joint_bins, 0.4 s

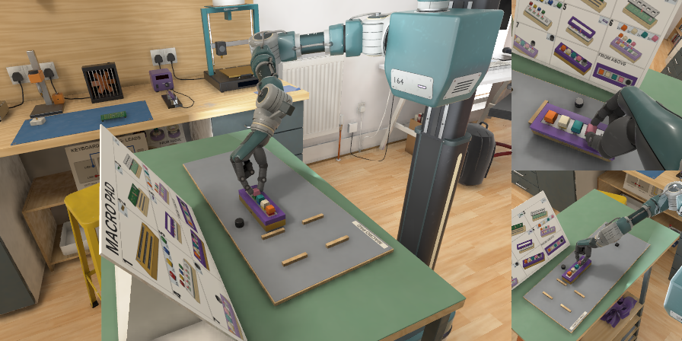R joints 84 40 -101 108 43 -50 97, 569 1 66, 2 40 -92, 100 -3 1, 3, tips 15 33 124, 16 58 125, 6 45 62, -10 43 56, -22 42 51. Torso joints 705. Base. Camera 846 636 501, -36 -80 -49, -90 44 -6

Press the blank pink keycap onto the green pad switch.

123 127 128 124 123 131 129 0 128 128 128 128 128 128 128 128 128 128 128 128 128 128 128 128 128 128 128
